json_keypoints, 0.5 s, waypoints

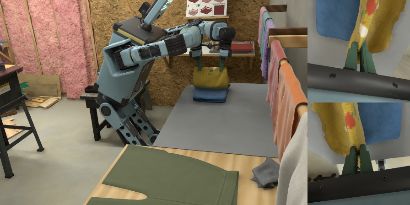R 438 -2 1014, 14 7 -99, 7 -100 -6, 7. L 564 5 1015, -14 6 -99, -7 100 7, 7. Base. Camera 741 -1719 1512, -31 87 -38, 95 31 -7
{"right": {"points": [421.9, -11.0, 1132.4, 437.4, 11.3, 1014.7, 439.3, -15.6, 1012.9]}, "left": {"points": [581.3, -1.9, 1133.3, 563.2, 18.8, 1015.7, 565.0, -8.3, 1013.8]}, "base": [0.0, 0.0, 0.000]}

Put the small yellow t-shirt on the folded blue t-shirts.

{"right": {"points": [424.6, -62.9, 1070.7, 440.4, -49.3, 951.7, 442.2, -76.7, 952.0]}, "left": {"points": [582.9, -52.2, 1072.6, 566.9, -41.7, 953.4, 568.8, -69.4, 953.9]}, "base": [0.0, -0.2, 0.000]}
